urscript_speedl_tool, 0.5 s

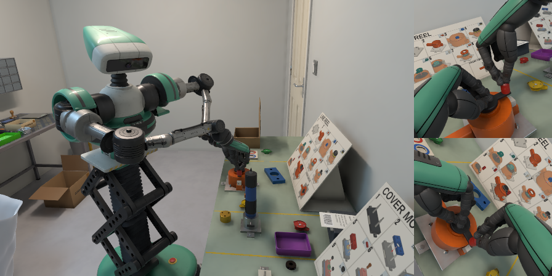R 107 509 1068, 1 100 1, 93 -2 37, 0, tips 13 43 125, 24 51 125, 6 51 124, -10 41 61, -22 40 55. L 102 529 1125, 23 81 -54, -86 43 29, 0, tips 14 -48 121, 24 -49 125, 4 -53 124, -10 -43 57, -22 -42 51. Base. Camera 621, -2 33 94, 100 5 0

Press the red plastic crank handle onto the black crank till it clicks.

speedl(in_tool([-0.007, -0.011, -0.133, 0.00, 0.00, 0.00]), a=5) # right
rq_move(185) # right
set_thumb([-0.002, -0.057, 0.006]) # right
set_index([0.004, 0.048, 0.005]) # right
set_middle([0.001, 0.044, 0.004]) # right
set_ring([0.000, 0.000, 0.003]) # right
set_little([0.002, -0.001, 0.005]) # right
speedl(in_tool([0.015, -0.018, -0.036, 0.00, 0.00, 0.00]), a=5) # left
rq_move(255) # left
set_thumb([-0.002, 0.021, 0.010]) # left
set_index([0.004, -0.011, 0.007]) # left
set_middle([0.001, -0.013, 0.008]) # left
set_ring([0.001, -0.001, -0.002]) # left
set_little([0.000, -0.002, -0.002]) # left
set_base([0.000, 0.000, 0.002])
